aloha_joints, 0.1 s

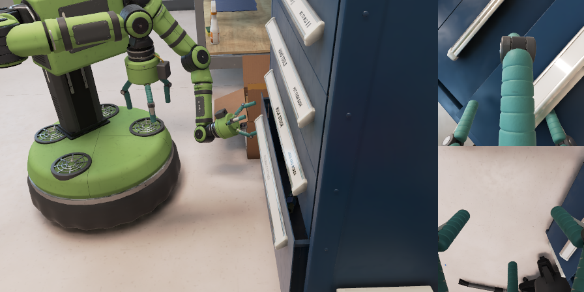R joints 101 24 -94 94 -80 90 -110, 475 -56 441, 0 0 -100, 0 100 0, 102. L joints 26 34 -91 58 -75 -103 118, 489 342 251, 81 30 51, 54 -72 -43, 102. Torso joints 262. Camera 1231 -544 929, -59 57 -57, 71 70 -4
[0.461, 0.595, -1.580, 1.011, -1.318, -1.790, 2.056, 1.00, 1.758, 0.416, -1.636, 1.648, -1.399, 1.568, -1.915, 1.00, 0.262]

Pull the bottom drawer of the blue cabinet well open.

[0.434, 0.679, -1.632, 1.200, -1.396, -1.807, 2.004, 1.00, 1.759, 0.421, -1.635, 1.657, -1.401, 1.566, -1.911, 1.00, 0.263]
